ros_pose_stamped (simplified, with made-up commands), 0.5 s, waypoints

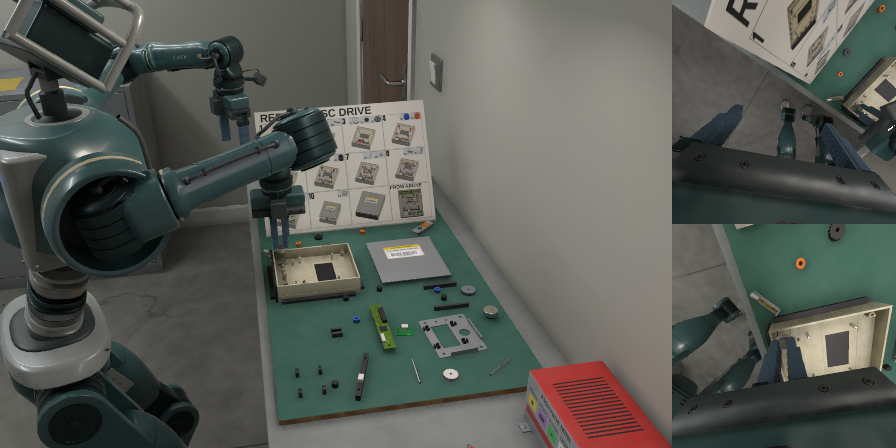R 412 16 80, -1 0 -100, 94 -35 -1, 10. L 413 238 237, 0 0 -100, 0 -100 0, 110. Base. Camera -63 -1109 762, 42 78 -47, 87 -49 -3
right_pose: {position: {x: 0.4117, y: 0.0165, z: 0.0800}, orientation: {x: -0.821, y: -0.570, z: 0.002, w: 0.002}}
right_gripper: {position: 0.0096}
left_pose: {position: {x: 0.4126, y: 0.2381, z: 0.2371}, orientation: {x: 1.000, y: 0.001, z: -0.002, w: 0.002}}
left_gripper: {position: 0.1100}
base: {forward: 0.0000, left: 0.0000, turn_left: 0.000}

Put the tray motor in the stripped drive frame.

right_pose: {position: {x: 0.4113, y: 0.0133, z: 0.0712}, orientation: {x: -0.823, y: -0.566, z: -0.036, w: 0.026}}
right_gripper: {position: 0.0075}
left_pose: {position: {x: 0.4125, y: 0.2382, z: 0.2371}, orientation: {x: 1.000, y: 0.001, z: -0.002, w: 0.002}}
base: {forward: -0.0003, left: 0.0000, turn_left: 0.000}
